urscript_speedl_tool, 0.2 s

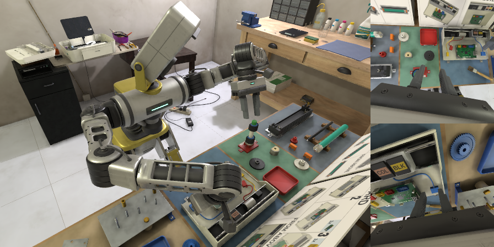R 53 596 376, -21 93 31, -83 1 -56, 30. L 238 465 646, 18 88 -43, -92 0 -39, 36. Base. Camera 1503, 1 62 78, 100 -1 0

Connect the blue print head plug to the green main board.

speedl(in_tool([0.005, 0.016, 0.019, 0.02, -0.12, 0.01]), a=5) # right
rq_move(186) # right
speedl(in_tool([0.000, 0.000, 0.000, 0.00, 0.00, 0.00]), a=5) # left
rq_move(172) # left
set_base([0.000, 0.000, 0.00])
